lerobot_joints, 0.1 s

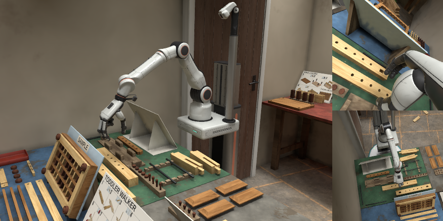R joints -5 27 92 -19 41 2, 719 62 970, -17 -2 -98, 98 -4 -17, 72, tips 21 20 176, 34 113 178, 9 113 178, -14 57 94, -31 56 85. Torso joints 523. Base. Camera 1351 1583 1595, -52 -81 -29, -84 54 0
{"j1.pos": -5.1, "j2.pos": 26.6, "j3.pos": 91.9, "j4.pos": -18.6, "j5.pos": 40.7, "j6.pos": 1.7, "grip.pos": 53, "thumb_x.pos": 21.4, "thumb_y.pos": 20.1, "thumb_z.pos": 176.4, "index_x.pos": 33.6, "index_y.pos": 113.4, "index_z.pos": 177.8, "middle_x.pos": 8.7, "middle_y.pos": 112.9, "middle_z.pos": 177.9, "ring_x.pos": -13.7, "ring_y.pos": 57.0, "ring_z.pos": 93.7, "little_x.pos": -30.6, "little_y.pos": 55.5, "little_z.pos": 84.6, "t1.pos": 523.5, "forward.pos": 0.0, "left.pos": 0.0, "turn_left.pos": 0.0}

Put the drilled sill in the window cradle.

{"j1.pos": -8.4, "j2.pos": 31.3, "j3.pos": 88.8, "j4.pos": -20.2, "j5.pos": 36.4, "j6.pos": 8.0, "grip.pos": 53, "thumb_x.pos": 21.5, "thumb_y.pos": 19.6, "thumb_z.pos": 176.5, "index_x.pos": 33.6, "index_y.pos": 112.7, "index_z.pos": 177.9, "middle_x.pos": 8.7, "middle_y.pos": 113.1, "middle_z.pos": 178.0, "ring_x.pos": -14.3, "ring_y.pos": 57.0, "ring_z.pos": 93.8, "little_x.pos": -30.3, "little_y.pos": 55.8, "little_z.pos": 84.7, "t1.pos": 523.5, "forward.pos": 0.1, "left.pos": 0.0, "turn_left.pos": 0.0}
